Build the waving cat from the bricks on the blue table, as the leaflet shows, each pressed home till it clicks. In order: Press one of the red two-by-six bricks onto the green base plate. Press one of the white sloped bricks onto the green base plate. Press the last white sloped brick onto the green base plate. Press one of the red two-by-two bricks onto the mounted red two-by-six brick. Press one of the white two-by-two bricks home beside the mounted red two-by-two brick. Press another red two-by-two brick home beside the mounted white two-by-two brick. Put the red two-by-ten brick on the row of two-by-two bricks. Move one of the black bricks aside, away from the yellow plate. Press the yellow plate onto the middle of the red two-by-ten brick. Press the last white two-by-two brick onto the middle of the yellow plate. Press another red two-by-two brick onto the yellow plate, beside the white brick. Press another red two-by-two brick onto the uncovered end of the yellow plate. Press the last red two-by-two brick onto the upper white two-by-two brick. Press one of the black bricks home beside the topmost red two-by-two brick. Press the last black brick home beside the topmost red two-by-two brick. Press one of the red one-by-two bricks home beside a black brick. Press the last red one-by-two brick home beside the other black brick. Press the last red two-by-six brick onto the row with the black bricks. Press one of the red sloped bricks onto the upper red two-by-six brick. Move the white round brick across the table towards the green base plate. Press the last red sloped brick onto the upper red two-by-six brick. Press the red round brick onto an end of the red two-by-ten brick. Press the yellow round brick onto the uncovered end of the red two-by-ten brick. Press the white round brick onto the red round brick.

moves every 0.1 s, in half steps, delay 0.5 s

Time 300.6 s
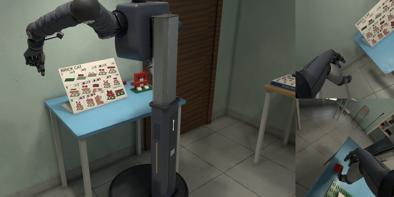C522 R515666719500600500568500426030t515516624i515578625m506544574r490540566l479539560e546561724 L373585543500600500558500419031t515485624i515422625m506457574r490460566l479460559e447513480

Rt500504500i500496500
Rt500504500i500496500
Rt499500500i500501500
R500496500t500504499i500496499m500500499r500500499l500500499
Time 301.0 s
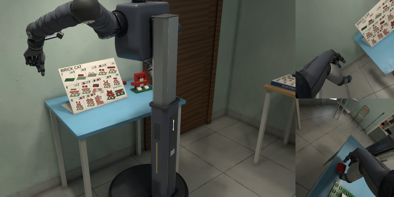C522 R515672719500600500568500426022t515522624i515573625m506543574r490540566l479539560e544565723 L373585543500600500558500419031t515485624i515422625m506457574r490460566l479460559e447513480

R500472500t500508498i500492498m500500497r500500497l500500497
R496446501500502500500t501511497i501489497
R484426502500504500500i501490498m500500497r500500497l501500497
R470416504500506500500t501510498i502489498m500500497r500500497l501501498
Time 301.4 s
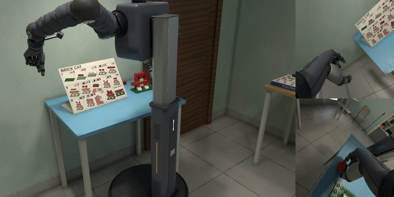C522 R515674719500600500568500427017t515525624i516569625m506543574r490540566l479539560e544566723 L373585543500600500558500419031t515485624i515422625m506457574r490460566l479460559e447513480

R456416506500508500500m500500497l501501498
R446420507499510498500m500500497r500500497l500500498
R438426509499510498500m500500497r500500497l500500498
R432434511500508500500
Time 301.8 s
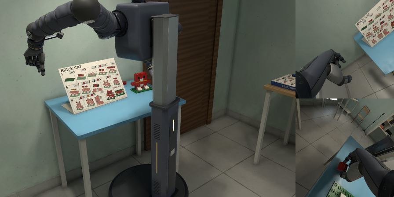C522 R515668719500600500568500426015t515526624i515568625m506544572r490540564l479539557e546562724 L373585543500600500558500419031t515485624i515422625m506457574r490460566l479460559e447513480

R424444511498508501500m500500497r500501497l500501498
R418450511498508501500
R414462512500508500500m500500497l500501498
R416478512500508500500m500501498r499501499
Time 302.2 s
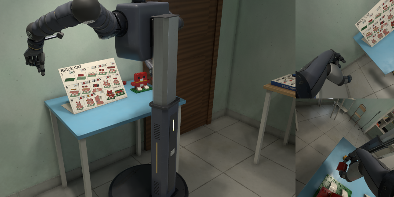C522 R506650721500600500563500423015t515526624i516568625m506544568r490540561l479540555e547555725 L373585543500600500558500419031t515485624i515422625m506457574r490460566l479460559e447513480

R434500510e446526507
R459516508502502499500
R482516503r500502499l500501500
R496506499
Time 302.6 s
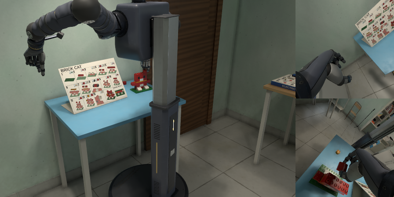C522 R490636723500600500559500419015t515526624i516568625m506544565r491541557l479541552e541557727 L373585543500600500558500419031t515485624i515422625m506457574r490460566l479460559e447513480

hold
hold
R500506500500502500500t502513497i501488497
R499512502t503521494i502481494
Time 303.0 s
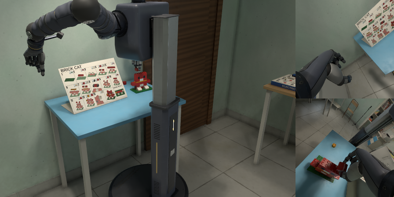C522 R475635725500600500555500417015t515526624i516568625m506545563r490542557l478541551e530563728 L373585543500600500558500419031t515485624i515422625m506457574r490460566l479460559e447513480

R501514502t503522493i502479493
R500514500t503523493i503478493
R500512500t502522493
R500510500
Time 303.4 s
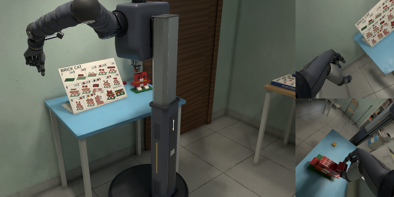C522 R475636725500600500555500417015t515526624i516568625m506545563r490543556l478542551e529564728 L373585543500600500558500419031t515485624i515422625m506457574r490460566l479460559e447513480

R500510500
R500508500
hold
hold
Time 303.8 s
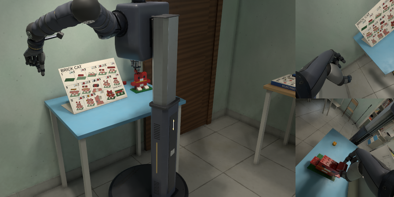C522 R475639726500600500555500416014t516527624i515568625m506545563r490543556l478542551e529565728 L373585543500600500558500419031t515485624i515422625m506457574r490460566l479460559e447513480

R499502498500498500500
R499502498500496500500
R498502499
R498502501
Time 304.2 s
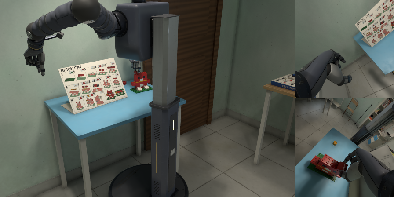C522 R475641726500600500555500416014t516527624i516568625m506545563r490543556l478542551e528566728 L373585543500600500558500419031t515485624i515422625m506457574r490460566l479460559e447513480

R501502502
R502502501
R502508501
R500514500
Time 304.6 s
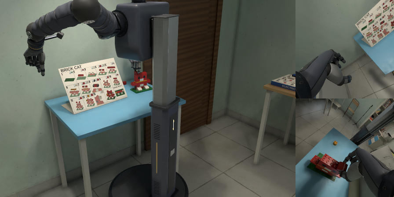C522 R475641725500600500556500417014t516527624i516568625m506545563r490543556l478542551e528566728 L373585543500600500558500419031t515485624i515422625m506457574r490460566l479460559e447513480

R500520500
R501524502
R500520500
hold
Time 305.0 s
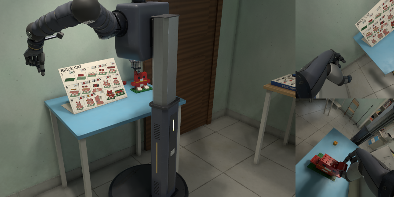C522 R475641725500600500556500417014t516527624i516568625m506545563r490543556l478542551e528566728 L373585543500600500558500419031t515485624i515422625m506457574r490460566l479460559e447513480

R501514502
R501510502
R500510500
hold
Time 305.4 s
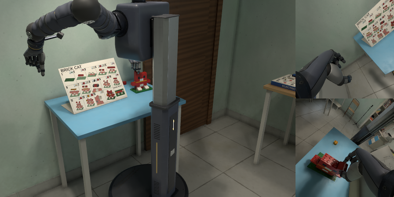C522 R474642725500600500556500417014t516527624i516567625m506545563r490543556l478542551e527567728 L373585543500600500558500419031t515485624i515422625m506457574r490460566l479460559e447513480

hold
R500506500t500512497i501489497
R500502500t500501500i500499500
R501502502t500499500i500502500
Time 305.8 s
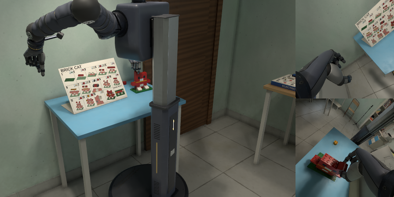C522 R474642725500600500556500417014t516527624i516567625m506545563r490543556l478542551e527567728 L373586543500600500558500419031t515485624i515422625m506457574r490460566l479460559e447513480

Rt500498500i500503500
R500500500t500496500i500503500
R500494500t500491500i500507500m500499503r500499502l500499501
R504474499499504502500t500491500i500507500m500500506r500500504l501498505
R508454500499510502500t499493500m500500506r500499504l500499503
R515456500497520505500i499503500m500500506r500498506l501498505
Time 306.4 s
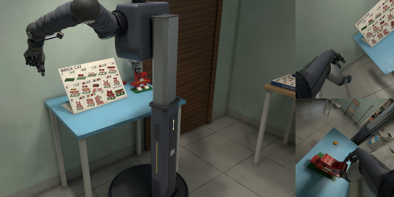C522 R475642725500600500556500417017t516525624i516569625m506545563r490543556l478542551e527567728 L373585543500600500558500419031t515485624i515422625m506457574r490460566l479460559e447513480

R519468501496530507500m500499505r500498505l500499504
R521478502495534510500m500499504r500500503
R520484505496534509500r500500502
R518488505496534509500r500500502l501500501
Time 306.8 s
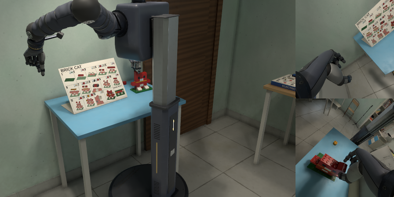C522 R475640725500600500555500417027t516518624i516576625m506544566r490543558l478541553e529565728 L373585543500600500558500419031t515485624i515422625m506457574r490460566l479460559e447513480

R518490505496534509500m500500501
R518492505497534511500r500499501
R517494508499534511500l500500501
R515496510499534511500
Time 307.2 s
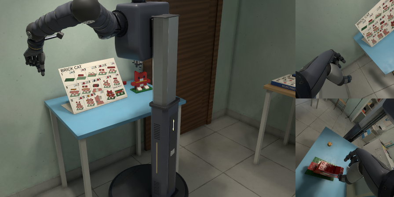C522 R478632725495600498538500407031t515515624i515578625m506543573r490541564l478539558e538559728 L373585543500600500558500419031t515485624i515422625m506457574r490460566l479460559e447513480

R513498511499534511500
R512500513501534510500
R508502514501534512500
R505506517501532512500
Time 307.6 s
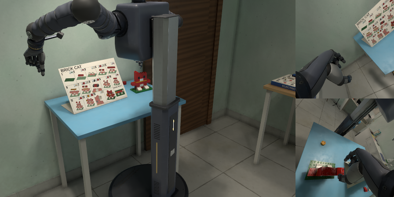C522 R482630727487599498513500401031t515515624i515579625m506543574r490541566l479539559e548551726 L373585543500600500558500419031t515485624i515422625m506457574r490460566l479460559e447513480

R504508522503532512500
R499512527505534511500
R494516531505534511500
R488526539506532513500
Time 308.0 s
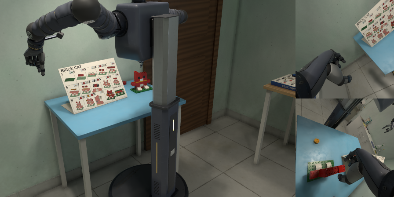C522 R485629729479598503487500401031t515514624i515579625m506543574r490540566l479539560e554542723 L373585543500600500558500419031t515485624i515422625m506457574r490460566l479460559e447513480

R482530547508530512500
R476534548507526510500
R475532543505518509500
R484520525504510505500
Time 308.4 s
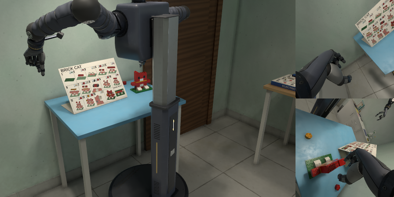C522 R485631734473596511462500407031t515514624i515579625m506543574r490540566l479539560e557536722 L373585543500600500558500419031t515485624i515422625m506457574r490460566l479460559e447513480

R495506510
hold
R499498498
hold
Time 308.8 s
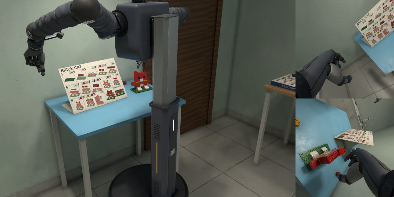C522 R481637744469592522442500418031t515514624i515579625m506543574r490540566l479539560e556540722 L373585543500600500558500419031t515485624i515422625m506457574r490460566l479460559e447513480

Rt500497501i501504501m500500504
Rt500489502i503512502m499503521
Rt500480500i505522500m499524542
Rt500478498i506521498m500555544
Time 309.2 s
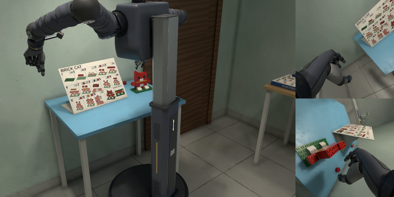C522 R479639748468591525439500421031t515514624i515579625m506543574r490540566l479539560e555543723 L373585543500600500558500419031t515485624i515422625m506457574r490460566l479460559e447513480

Rt500484497i506514497m501553528
Rm501539509
Rm501518500
Ri501501500
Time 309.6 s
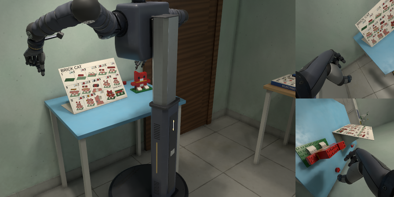C522 R479639748468591525439500421038t515511625i516584626m506543581r490540566l479539560e555543723 L373585543500600500558500419031t515485624i515422625m506457574r490460566l479460559e447513480

hold
Rm500501500
hold
hold
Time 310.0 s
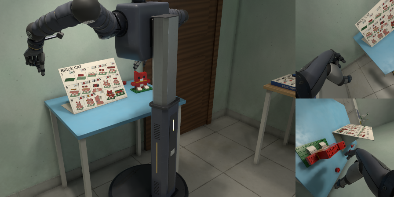C522 R479639748468591525439500421096t515489623i523605624m506598625r490540566l479539560e555543723 L373585543500600500558500419031t515485624i515422625m506457574r490460566l479460559e447513480

hold
hold
hold
hold
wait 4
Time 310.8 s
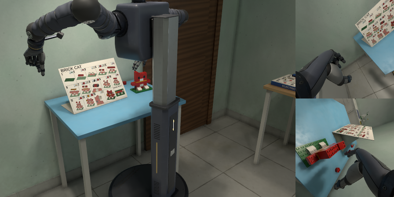C522 R479639748468591525439500421096t515488623i524606624m506606625r490540566l479539560e555543723 L373585543500600500558500419031t515485624i515422625m506457574r490460566l479460559e447513480

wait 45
B500500504
B500500516
B500500533
R498500499 B500500548
L501500496 B500500559
R498498499 L501500496 B500500566
B500500570
B500500570
R500500500 B500500566
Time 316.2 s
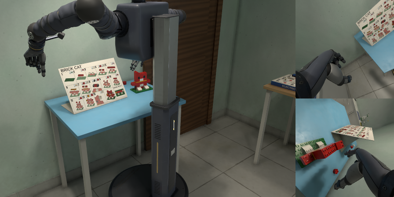C522 R472640747466591523443500418096t515488623i524606624m506606625r490540566l479539560e549543725 L376585538500600500562500422031t515485624i515422625m506457574r490460566l479460559e453513478

B500500557
B500500546
B500500532
R502500501 B500500517
